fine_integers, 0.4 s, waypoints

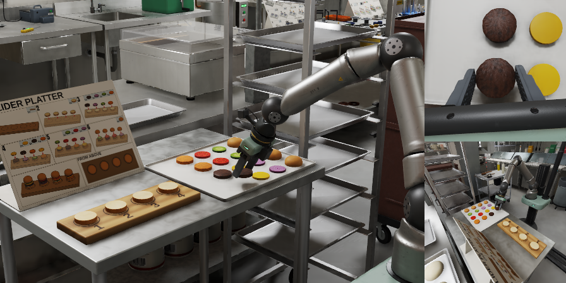R 628 -20 49, 47 6 -88, 14 -99 0, 55. Camera -555 1243 725, 68 -66 -32, -69 -72 0
62812,-2028,4859,-30092,-2068,-7612,5462

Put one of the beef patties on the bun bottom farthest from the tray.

63667,13905,6209,-29929,-2686,-7556,5250
